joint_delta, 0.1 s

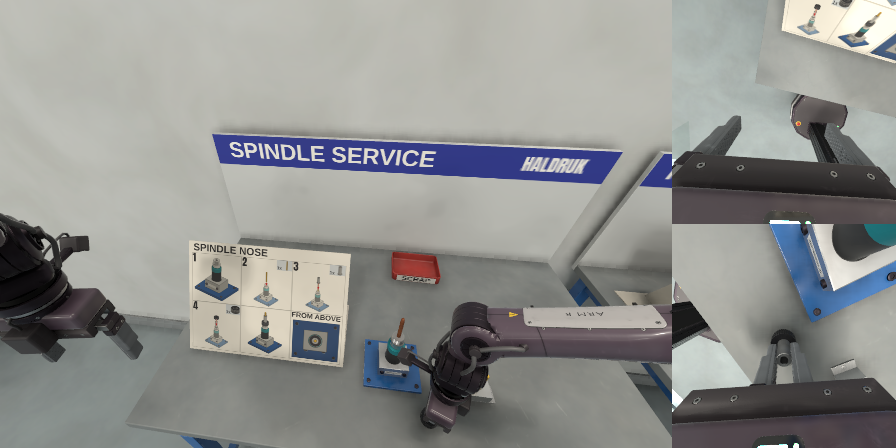R joints 88 53 -124 118 -58 -16 -89, 349 -219 45, 0 0 -100, 86 -50 0, 16. L joints 0 131 0 127 -63 32 135, 362 362 314, 0 0 -100, 0 -100 0, 110. Torso joints 841. Base. Camera 142 -2 716, 80 -3 -60, -3 -100 0

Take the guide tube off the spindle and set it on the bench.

R491497497494510490494516 L499500500499500500500500 B500500500
